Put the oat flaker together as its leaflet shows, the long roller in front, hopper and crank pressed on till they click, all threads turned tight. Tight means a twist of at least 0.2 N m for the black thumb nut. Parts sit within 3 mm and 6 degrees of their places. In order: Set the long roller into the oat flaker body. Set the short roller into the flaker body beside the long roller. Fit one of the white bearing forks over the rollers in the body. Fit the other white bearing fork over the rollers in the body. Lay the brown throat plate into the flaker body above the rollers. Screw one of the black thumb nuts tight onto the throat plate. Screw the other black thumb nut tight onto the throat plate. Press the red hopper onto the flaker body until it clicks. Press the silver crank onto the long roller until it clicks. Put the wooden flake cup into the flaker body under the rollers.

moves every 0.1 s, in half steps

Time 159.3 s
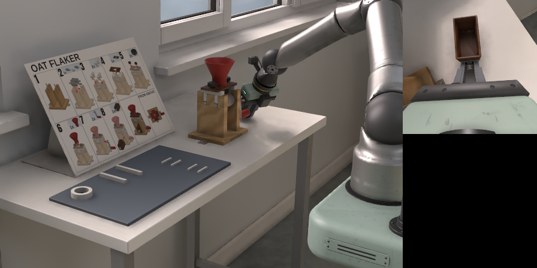C519 R533653748470583547585500553019e609558669

R503482497
R509462492500498500500
R528450477501496498500
R552448462499494497500e558458462
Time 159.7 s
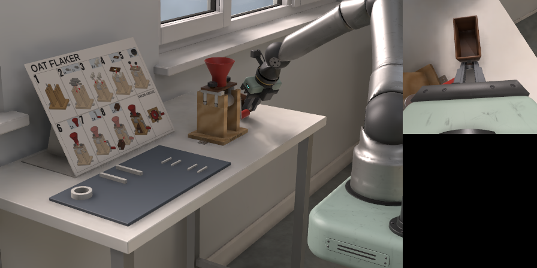C519 R536646746470583547584500554019e613553666

R569444448499490496500e575454448
R580446439500488494500
R581450429501486490500
R577456421502486488500
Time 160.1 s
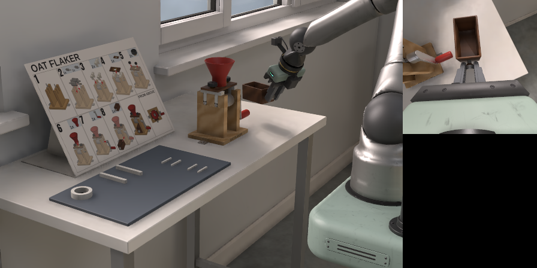C519 R553634733470584545579495561019e628541652

R567468414500486487500
R555478404499484489500
R540490399497482495500e548470427
R521502398497482503500e553488439
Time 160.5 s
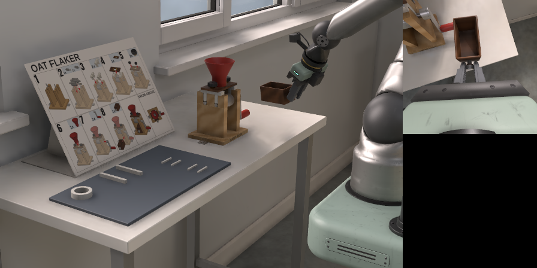C519 R565629712471586541571490570019e637531635

R499516410496482507500e555510465
R478526424496484511500e541520490
R458538441496484511500e508514513
R440548452496484511500
